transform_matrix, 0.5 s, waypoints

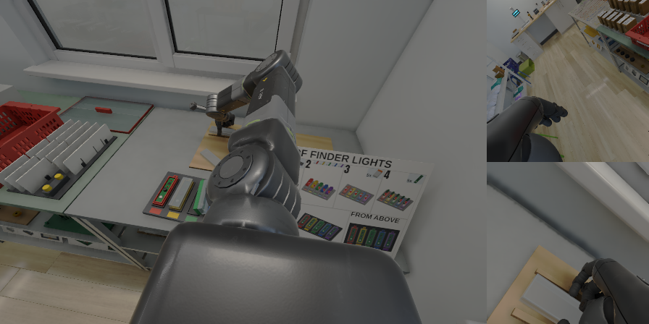R 209 -796 21, 0 0 -100, -9 -100 0, 19, tips 17 23 107, 17 69 108, 7 44 67, -10 41 60, -22 41 54. L 517 139 524, 0 0 -100, -100 0 0, 96, tips 15 12 123, 21 -106 124, 4 -106 125, -13 -107 122, -28 -104 102. Base. Head -81 47. Camera 23 -82 602, 7 -67 -74, -99 -15 4
right matrix: 0.996 -0.087 0.000 0.209 -0.087 -0.996 -0.001 -0.796 0.000 0.001 -1.000 0.021; gripper: 0.019; thumb: 0.017 0.023 0.107; index: 0.017 0.069 0.108; middle: 0.007 0.044 0.067; ring: -0.010 0.041 0.060; little: -0.022 0.041 0.054
left matrix: -0.001 -1.000 -0.001 0.517 -1.000 0.001 0.002 0.139 -0.002 0.001 -1.000 0.524; gripper: 0.096; thumb: 0.015 0.012 0.123; index: 0.021 -0.106 0.124; middle: 0.004 -0.106 0.125; ring: -0.013 -0.107 0.122; little: -0.028 -0.104 0.102
base: 0.000 0.000 0.000
head: -1.420 0.819

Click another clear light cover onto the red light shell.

right matrix: 0.934 -0.357 0.015 0.230 -0.357 -0.934 -0.010 -0.727 0.018 0.004 -1.000 0.072; gripper: 0.004; thumb: 0.018 0.032 0.104; index: 0.019 0.058 0.104; middle: 0.007 0.044 0.063; ring: -0.010 0.043 0.056; little: -0.022 0.042 0.052
